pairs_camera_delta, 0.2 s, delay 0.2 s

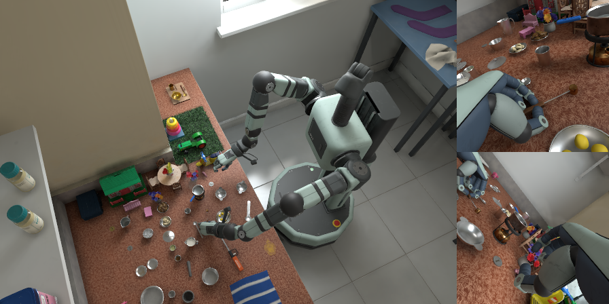R -43 88 1664, -41 65 64, -76 14 -64, 13, tips 15 22 91, 14 57 92, 5 36 62, -8 34 55. L -95 318 1618, -5 -1 100, 99 -12 5, 0, tips 15 -29 90, 16 -45 91, 5 -36 57, -8 -35 51. Base. Camera 1557, -1 -50 -87

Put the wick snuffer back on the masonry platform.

R: position x=+0 y=+0 z=+0 grip=+1 thumb thumb_x=+0 thumb_y=-1 thumb_z=+0 index index_x=+0 index_y=+0 index_z=+0 middle middle_x=+0 middle_y=+0 middle_z=-1 ring ring_x=+0 ring_y=+0 ring_z=+0 | L: position x=+1 y=+1 z=+1 rotation rx=+0.0 ry=+0.1 rz=-0.1 grip=+2 thumb thumb_x=+0 thumb_y=+2 thumb_z=+0 index index_x=+0 index_y=-2 index_z=+0 middle middle_x=+0 middle_y=+0 middle_z=+0 ring ring_x=+0 ring_y=+0 ring_z=+0 | base forward=+0 left=+0 turn_left=+0.0
